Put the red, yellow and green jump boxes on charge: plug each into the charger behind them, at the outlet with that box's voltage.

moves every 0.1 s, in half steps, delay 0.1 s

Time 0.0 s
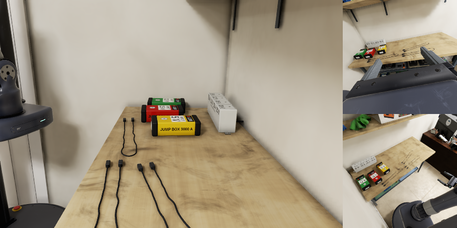C516 R350516433599514504506488401110e313452490

hold
B503498503
B509492510
B519484519
B529477528
B537470536
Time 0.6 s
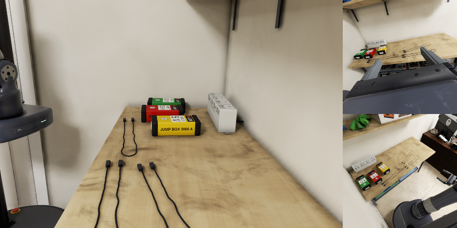C516 R357515429599514508510488401110e316452486

B543466542
R502500498 B547463546
B551461550
B552461551
B550462549
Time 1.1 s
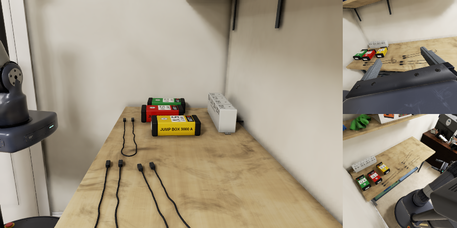C516 R390516412596514525526488404110e339452463

B547463546
B541467541
B533473534
B525480525
B516488516
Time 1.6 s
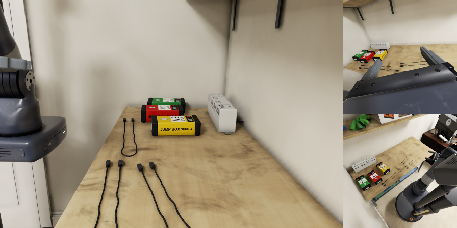C516 R423516402591514539541488409110e365452443

B507495507
hold
hold
hold
hold
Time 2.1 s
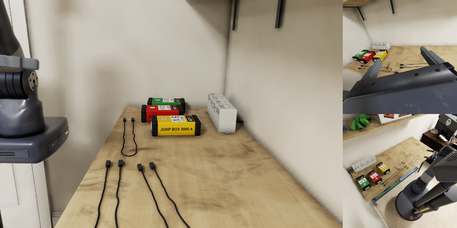C516 R427515401590514541542488410110e370452440

R504504510502500502460
R506510521503502504460
R511518541505502505460
R518526558509502507460
R523536579512500510460
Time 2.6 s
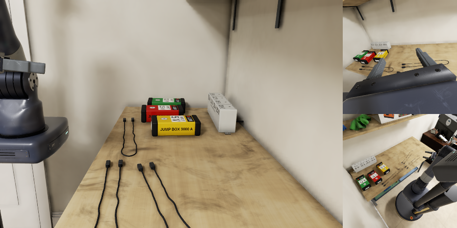C516 R428518407590515540542492409082e371451443

R526546597512500514460
R530552611513496518460
R531556618511490520500
R530558621507484521500
R528558621504478522500
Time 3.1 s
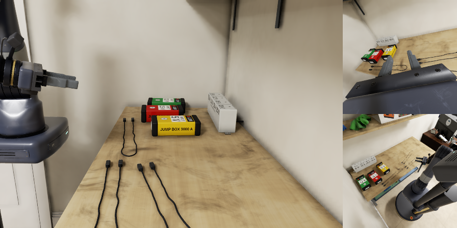C516 R436532436585524546545509411037e373449453

R526558621501470520500
R526558621497464521500
R524558624493458519500
R524558622488452516500
R524560622486448514500
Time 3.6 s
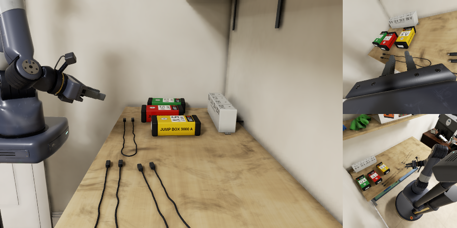C516 R442548469561540568568517429029e381449456

R524560620484446511500
R522558620481446507500
R523558618478448502500
R525558617477450498500
R527558615479454493500
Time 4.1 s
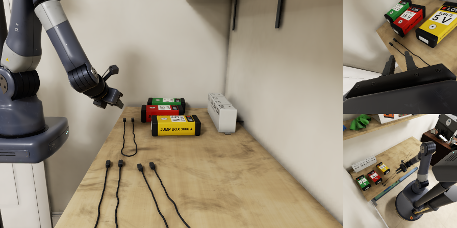C516 R447564501520556580593514467029e401453461

R526556611480460491500
R525552601482464489500
R522542584486472488500
R519532566488480490500
R514522546493488493500
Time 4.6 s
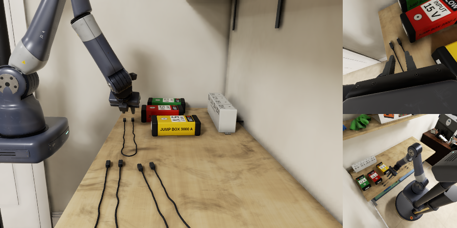C516 R453578527500569573600503497029e417460478

R508512527497492494500
R504506512
R502504502
hold
hold
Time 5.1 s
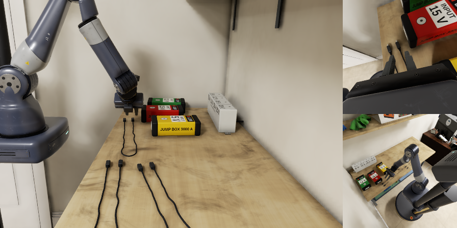C516 R454581533498571571600500503029e421463483

hold
hold
R498498498
hold
R498498498
R498498498
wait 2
R498500502
R497504509
R496508515
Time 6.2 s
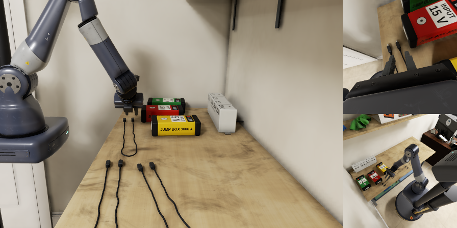C516 R454581533499571571600500502029e421463483

R496512523498498500500
R495518531
R492524540500498500500
R494528539500498500500
R496528537500498500500
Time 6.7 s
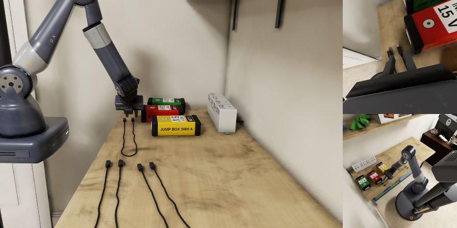C516 R453586541497571570600500504029e423466489

R497524531
R498518523
R498512514
R498506511
hold
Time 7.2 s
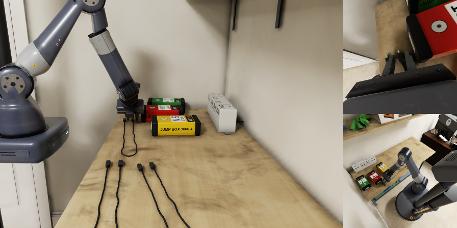C516 R452591548497571570600500505029e427471495

hold
hold
R500500498
R500504498
R500506498
R498506498
